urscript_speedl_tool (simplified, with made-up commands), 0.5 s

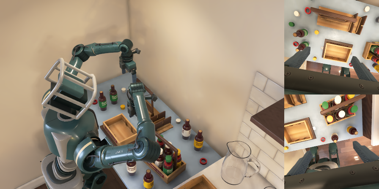R -40 1081 1027, 0 100 0, 55 0 -84, 110. L -97 1093 1404, 3 100 1, 54 -1 -84, 110. Base. Camera 1440, -1 66 75, 100 2 0

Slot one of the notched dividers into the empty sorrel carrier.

right: speedl(in_tool([0.000, 0.000, 0.000, 0.00, 0.00, 0.00]), a=5)
right: rq_move(0)
left: speedl(in_tool([-0.004, -0.007, 0.012, 0.02, -0.04, -0.02]), a=5)
left: rq_move(0)
set_base([0.000, 0.000, 0.000])
